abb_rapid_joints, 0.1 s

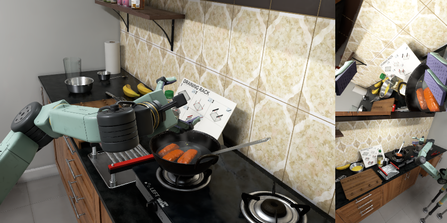R joints -25 119 61 108 142 109 -21, 755 -183 417, 97 23 -10, 6 -58 -81, 99. Torso joints 572. Base. Camera 199 -654 699, 67 63 -39, 69 -72 4
MoveAbsJ [-25.4,118.6,61.2,107.6,142.0,108.9,-21.2], vmax, fine, tool0;
g_MoveTo 99.3;
Set_torso [571.6];
Set_base [0.0,0.0,0.0];

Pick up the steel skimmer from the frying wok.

MoveAbsJ [-25.5,118.5,61.1,107.6,142.0,108.9,-21.2], vmax, fine, tool0;
Set_base [-5.6,-26.9,0.7];
